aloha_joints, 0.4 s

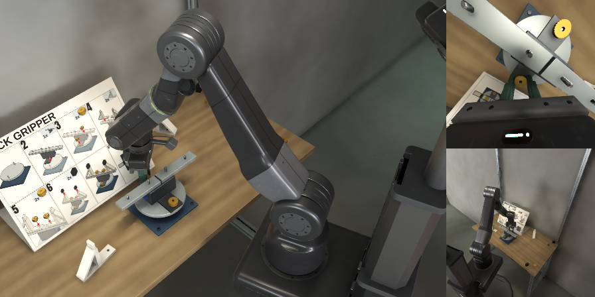R joints -3 43 96 0 41 -19, 518 -42 79, 0 0 -100, -38 92 0, 25. Torso joints 498. Base. Camera -84 702 1131, 31 -63 -71, -90 -44 0
[-0.052, 0.748, 1.679, -0.006, 0.716, -0.336, 0.22, 0.498, 0.000, 0.000, 0.000]

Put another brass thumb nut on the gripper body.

[-0.052, 0.751, 1.680, -0.006, 0.711, 0.553, 0.00, 0.498, 0.000, 0.000, 0.000]
